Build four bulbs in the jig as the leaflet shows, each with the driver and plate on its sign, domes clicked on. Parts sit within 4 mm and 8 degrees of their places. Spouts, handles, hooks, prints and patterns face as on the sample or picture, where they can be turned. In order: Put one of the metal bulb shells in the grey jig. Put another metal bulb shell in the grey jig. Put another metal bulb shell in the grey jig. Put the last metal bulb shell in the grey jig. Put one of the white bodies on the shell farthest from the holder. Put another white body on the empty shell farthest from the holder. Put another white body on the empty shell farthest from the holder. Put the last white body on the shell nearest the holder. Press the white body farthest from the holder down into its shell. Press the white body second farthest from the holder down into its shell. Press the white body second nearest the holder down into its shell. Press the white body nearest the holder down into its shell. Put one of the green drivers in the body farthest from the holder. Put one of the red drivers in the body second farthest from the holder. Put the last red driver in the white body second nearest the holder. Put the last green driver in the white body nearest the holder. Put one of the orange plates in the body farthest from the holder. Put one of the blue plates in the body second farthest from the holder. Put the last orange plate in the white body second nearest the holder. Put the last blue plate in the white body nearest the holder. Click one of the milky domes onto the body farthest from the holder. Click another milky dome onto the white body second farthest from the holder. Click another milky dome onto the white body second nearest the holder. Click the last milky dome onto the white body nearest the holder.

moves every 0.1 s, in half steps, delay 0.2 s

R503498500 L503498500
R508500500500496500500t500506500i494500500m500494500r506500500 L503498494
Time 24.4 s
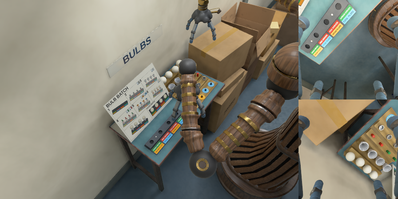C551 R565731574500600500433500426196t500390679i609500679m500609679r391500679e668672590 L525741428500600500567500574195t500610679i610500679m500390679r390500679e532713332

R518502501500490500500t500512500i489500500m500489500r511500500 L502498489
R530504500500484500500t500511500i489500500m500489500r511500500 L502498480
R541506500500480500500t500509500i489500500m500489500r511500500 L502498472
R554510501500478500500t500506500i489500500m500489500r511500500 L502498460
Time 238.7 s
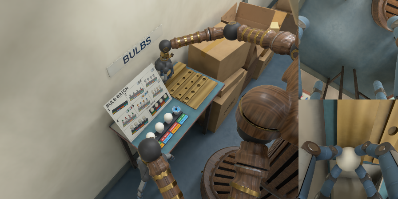C551 R494788527489599496518498402046t500469679i531500679m500535679r466500679e606703531 L482741331500600500567500574195t500610679i610500679m500390679r390500679e535714252

R553454481e542478526
R566470471e552492524
R569486458e553504520
R562494446e539510512
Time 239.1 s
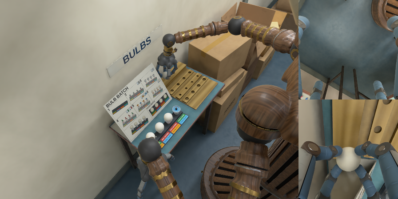C551 R502776526488599496518499402046t500469679i531500679m500535679r466501679e614697537 L482741331500600500567500574195t500610679i610500679m500390679r390500679e535714252

R547498435e523510505
R534500423e508510500
R523500412e491510495
R512500402
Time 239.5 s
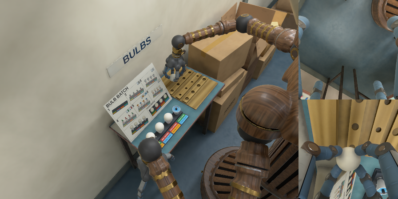C551 R514774514488599496518499402046t500469679i531500679m500535679r466501679e625699540 L482741331500600500567500574195t500610679i610500679m500390679r390500679e535714252

R504498394
R498496391
R494496390
R491498393e438504472
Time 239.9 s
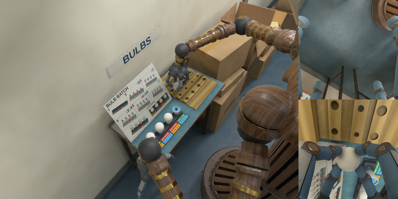C551 R517774493488599496518498402046t500469679i531500679m500535679r466501679e621701538 L482741331500600500567500574195t500610679i610500679m500390679r390500679e535714252

R490500397
R491500410
R495502424
R497504445
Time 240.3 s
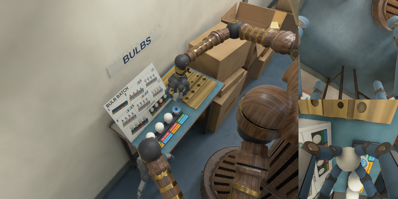C551 R515774469489599496518498402046t500469679i531500679m500535679r466501679e608703532 L482741331500600500567500574195t500610679i610500679m500390679r390500679e534714252

R497506462m502465480
R502504480
R503502494
hold
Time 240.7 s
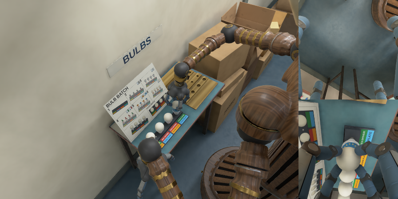C551 R513775456489599496518498402046t500469679i532500679m500535679r466501679e600705527 L482741331500600500567500574195t500610679i610500679m500390679r390500679e534714252

R503498500
hold
hold
R504508504
R507518507
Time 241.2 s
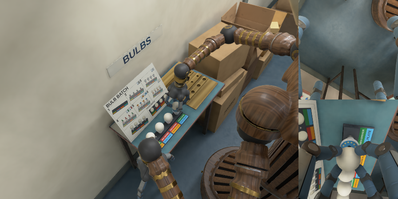C551 R513776455489599496518498402046t500469679i532500679m500535679r466501679e600706527 L482741331500600500567500574195t500610679i610500679m500390679r390500679e534714252

R506522505
R503520503
R503518500
R503518500
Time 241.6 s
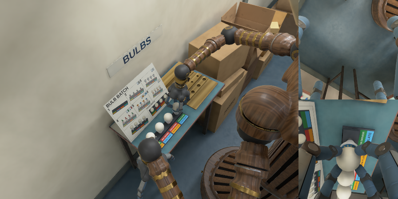C551 R514779456489599496518498402046t500469679i532500679m500535679r466501679e601707527 L482741331500600500567500574195t500610679i610500679m500390679r390500679e534714252

R503518500e497502497
R501520501
R501526501
R501534501i465500480m500466481
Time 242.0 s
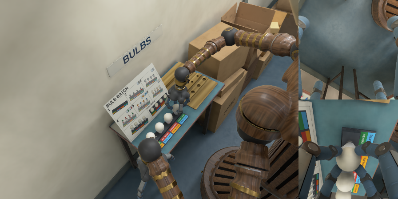C551 R514783456488599496518498402046t500469679i532500679m500535678r466501678e601709526 L482741331500600500567500574195t500610679i610500679m500390679r390500679e534714252

R503538500
R504538501
R503530500
R503520500
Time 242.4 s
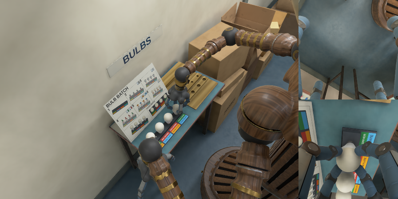C551 R514783456488599496518498402046t500470678i531501678m499535678r466501678e602709526 L482741331500600500567500574195t500610679i610500679m500390679r390500679e534714253

R503512500
R503506500
hold
hold
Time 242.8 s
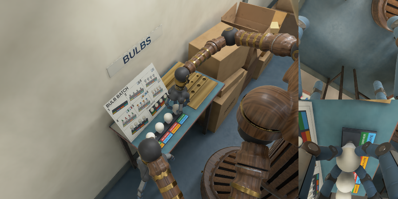C551 R514783456488599495518498402046t500470678i531501678m499535678r466501678e601709526 L482742331500600500567500574195t500610679i610500679m500390679r390500679e534714253

R504504498t500512495i482499492m500481493r518500493
R503502500t500501500i499500500m500499500r501500500
Rt500499500i501500500m500501500r499500500
Rt500499500i501500500m500501500r499500500
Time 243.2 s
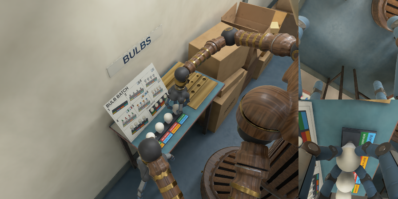C551 R514783456488599495518498402046t500469678i531501678m499535678r466501678e601709526 L482741331500600500567500574195t500610679i610500679m500390679r390500679e534714252

Rt500498499i501500499m500501499r499500499
Rt500498499i502500499m500502499r498500499
Rt500489500i510499500m501509500r491500500
R503498500t500486500i516499500m501515500r486500500
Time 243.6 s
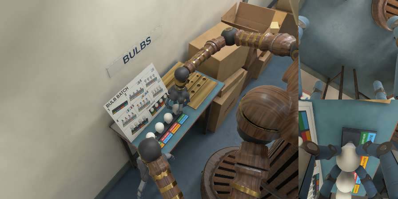C551 R514783456489599496518498402051t500467679i534501679m499538678r463501679e601709526 L482741331500600500567500574195t500610679i610500679m500390679r390500679e534714252

R503488500t500489501i512499501m501511501r489500501
R503478500i506500500m500504500r496499500
R503464500m500497500r501499500
R503454500m500496500
